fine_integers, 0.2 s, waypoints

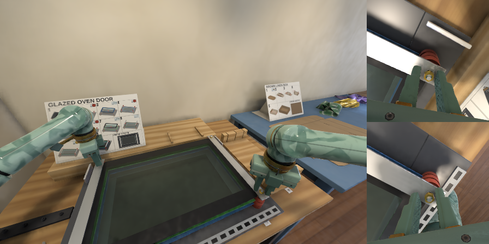R 441 -264 134, 0 0 -100, -44 -90 0, 23. L 564 363 132, 0 0 -100, 83 56 0, 22. Base. Head 0 30. Camera 197 0 535, 87 0 -50, 0 -100 0
44075,-26446,13408,30546,-7164,59,2269,56441,36346,13175,-14715,-27737,-62,2220,0,0,0,17,5234

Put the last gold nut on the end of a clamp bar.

44091,-26415,13526,30683,-7078,30,2270,56425,36385,13283,-14826,-27667,-3,2274,-7,-6,-5,14,5236
